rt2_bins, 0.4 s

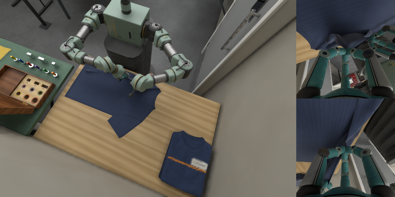R 363 113 914, -30 25 -92, -91 21 36, 0, tips 0 -8 144, 5 3 143, -5 0 142. L 411 237 963, -34 -23 -91, 31 -94 12, 0, tips 0 9 144, 6 -4 142, -4 -4 142. Base. Camera 774 414 1822, -32 -8 -94, -36 93 4

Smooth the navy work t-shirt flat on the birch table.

0 144 128 110 128 136 129 217 128 128 128 128 128 128 128 128 128 153 128 100 130 134 128 224 128 128 128 128 128 128 128 128 128 128 128 128
